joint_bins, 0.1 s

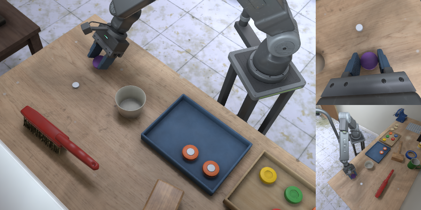R joints 24 37 95 57 29 89, 508 -169 40, 60 18 -78, 34 -94 4, 45. Camera 600 538 873, -22 -50 -84, -95 32 5

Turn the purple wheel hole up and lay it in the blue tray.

123 129 123 96 134 159 95
